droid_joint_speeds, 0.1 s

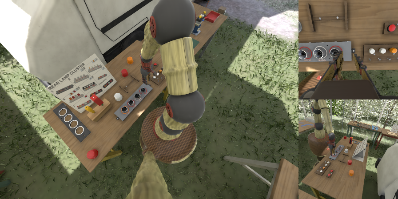R joints 19 3 38 109 1 31 -34, 441 -139 109, 0 1 -100, 24 -97 -1, 36. Torso joints 268. Base. Camera 22 155 895, 31 -24 -92, -60 -80 0

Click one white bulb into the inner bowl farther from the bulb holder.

[0.39, 0.30, -0.07, -0.35, 0.00, 0.12, -0.39, 0.73, 0.000, 0.000, 0.000, 0.00]
